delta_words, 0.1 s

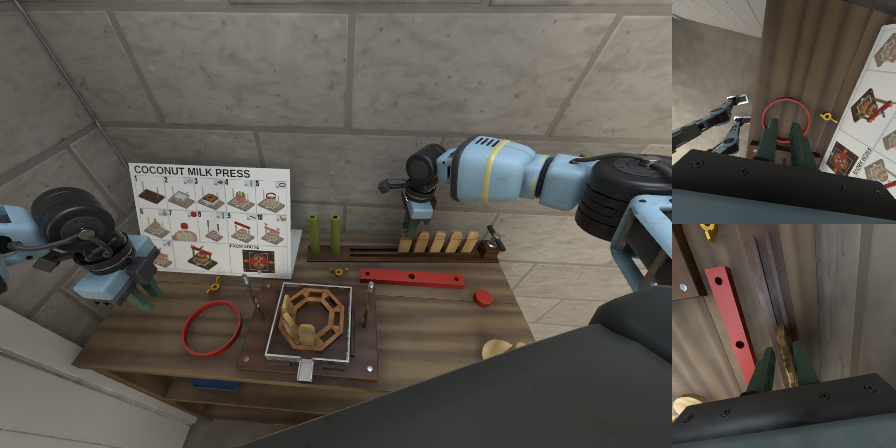R 200 510 489, 0 100 0, 0 0 100, 26. L -356 447 246, -2 100 -1, 8 1 100, 18. Base. Head -16 45. Camera 618, 0 71 71, 100 0 0

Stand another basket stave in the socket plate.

R down 14 L right 0
